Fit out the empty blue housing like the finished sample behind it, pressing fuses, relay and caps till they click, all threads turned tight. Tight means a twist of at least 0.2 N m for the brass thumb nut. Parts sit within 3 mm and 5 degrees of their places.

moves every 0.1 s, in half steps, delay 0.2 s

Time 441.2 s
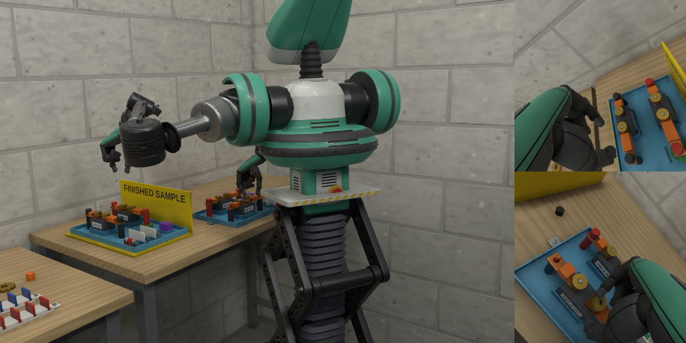C511 R492602659506600493422509562021t515521624i516572625m506543574r490540566l479539560e581525685 L395569612500600500592500460017t515476624i515431625m507456574r490460566l478461559e436536520

R504506491498622495500
R505500493499562497500
R506496502499468497500i499500500
R505496509501402498500
R503496508501382498500i501498499
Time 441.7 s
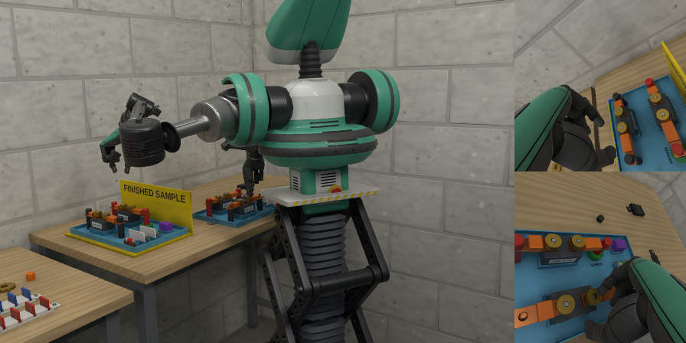C511 R492602658501599490479510597023t515521624i514576626m506543574r490540566l479539560e570531683 L395569612500600500592500460017t515476624i515431625m507456574r490460566l478461559e436536520

R502498505500380500500i501498499
R501498503500382500500i501498499
R504498501499392502500i501498500
R504502501499408502500e520452499
R505504504499420502500i500499500e495452496
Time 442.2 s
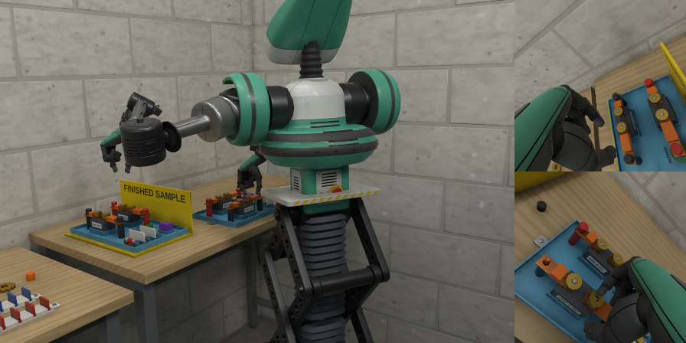C511 R493602659511599497403511523022t515521624i515573625m506543574r490540566l479539560e587521685 L395569612500600500592500460017t515476624i515431625m507456574r490460566l478461559e436536520

R503504503499448502500
R499508502500506500500e507528503
R498512499501554498500e507548505
R498514499500582500500e497552503
R500516500498600499500i499501501
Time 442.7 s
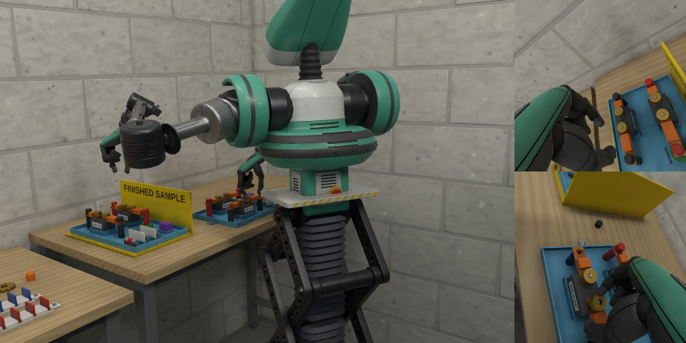C511 R493602659510600500401510503021t515521624i516571625m506543574r490540566l479539560e587520685 L395568612500600500592500460017t515476624i515431625m507456574r490460566l478461559e436537520

R499514502499616497500
R502514501499624497500
R505514498499624497500
R505506493497624497500
R504500489497594497500
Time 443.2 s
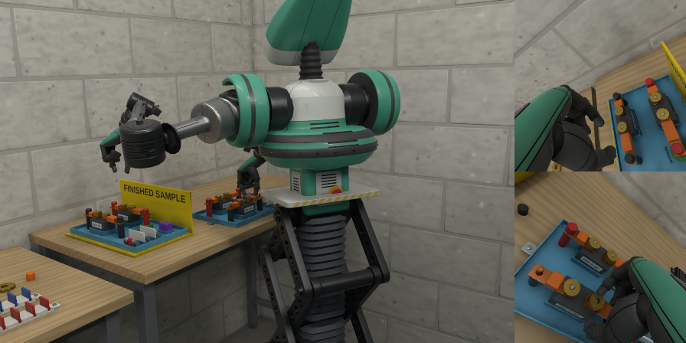C511 R492602659503600491448509585022t515521624i515573625m506543574r490540566l479539560e576531684 L395569612500600500592500460017t515476624i515431625m507456574r490460566l478461559e436537520

R503496497499506497500
R504496506501426498500
R505496509501388498500i500496500e581468519
R504496506500382500500e585476514
R501498503500382500500
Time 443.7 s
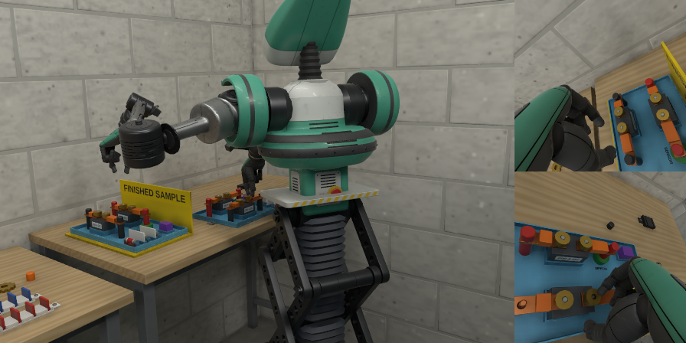C511 R493602659506599491441511580023t515521624i514574626m506543574r490540566l479539560e577530684 L395569613500600500592500460017t515476624i515431625m507456574r490460566l478461559e436537520

R502500501500388500500i501496499
R502500501499402502500e530454501
R506502500499416502500i501495498e501430496
R507504503499432502500i501495499
R503508503499482502500e498498499
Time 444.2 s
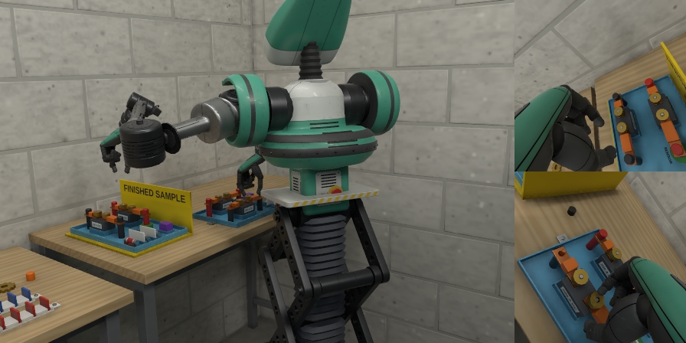C511 R494602660510599500401510499022t515521624i514573625m506543574r490540566l479539560e587518685 L395569613500600500592500460017t515476624i515431625m507456574r490460566l478461559e436537520

R498512499498538499500i500499500e503536503
R496514499499570497500i500501500e499548504
R498514499499592497500i500503501
R499514502501612498500i499505502
R501514503501622498500i498506502
